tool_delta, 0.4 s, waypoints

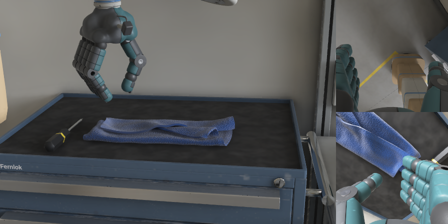R -137 292 1079, 0 100 2, -89 1 -46, 42, tips 0 -35 180, 43 32 184, 14 32 184, -14 32 184, -43 32 184. L -932 309 862, 0 100 0, 82 0 57, 156, tips 0 97 180, 43 -93 183, 14 -93 183, -14 -93 183, -43 -93 183. Camera 407, -1 32 95, 100 3 0

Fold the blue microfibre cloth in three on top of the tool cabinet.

R503496500500501499504t500497500i500503500m500503500r500503500l500503500 L500500500
